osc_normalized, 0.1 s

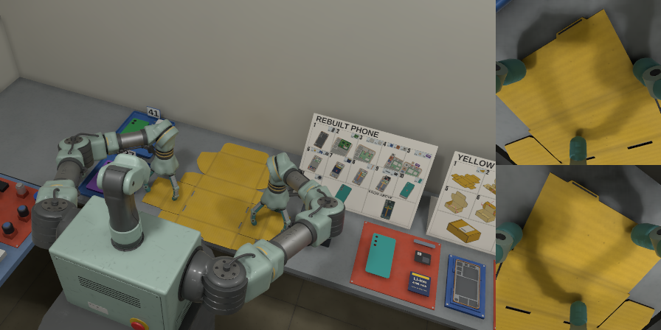R 550 -189 819, -9 0 -100, -100 -2 9, 101, tips 0 -61 147, 50 29 147, -50 29 147. L 541 205 819, -10 0 -100, 100 1 -10, 100, tips 0 59 146, 50 -29 147, -50 -29 147. Base. Camera -510 -423 2151, 68 21 -71, 35 -93 6

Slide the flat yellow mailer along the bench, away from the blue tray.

[-0.101, 0.003, -0.001, 0.000, 0.000, 0.000, -0.40, 0.000, 0.008, -0.002, 0.000, 0.000, 0.000, 0.000, 0.000, 0.000, -0.101, 0.001, 0.006, 0.000, 0.000, 0.000, -0.40, 0.000, 0.000, 0.000, 0.000, 0.000, 0.000, 0.000, 0.000, 0.000, 0.000, 0.000, 0.000]
